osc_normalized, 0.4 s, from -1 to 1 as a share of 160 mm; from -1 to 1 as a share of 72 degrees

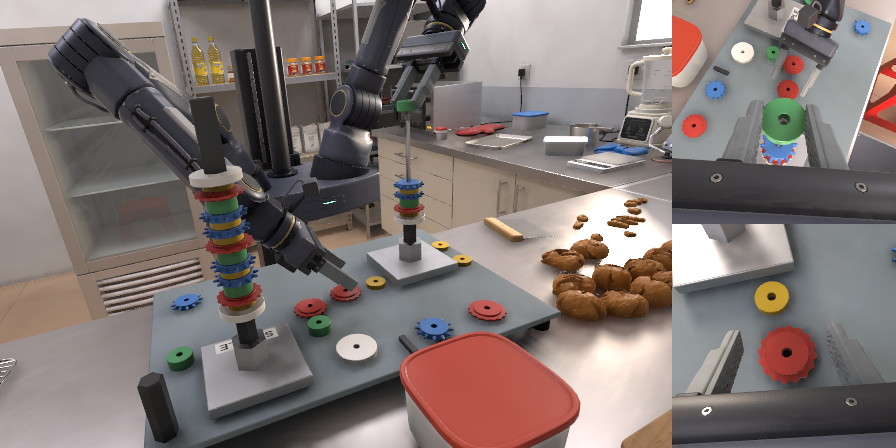R 507 -41 878, 9 70 -71, 99 -14 0, 68. L 470 117 1149, 24 -66 -71, -94 -34 0, 32. Base. Camera 1092 -259 1213, -88 32 -36, 37 92 -8

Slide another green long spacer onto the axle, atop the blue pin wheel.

[0.000, 0.000, 0.000, 0.000, 0.000, 0.000, -0.23, -0.003, -0.003, -0.051, 0.000, 0.000, 0.000, 0.55, 0.000, 0.000, 0.000]
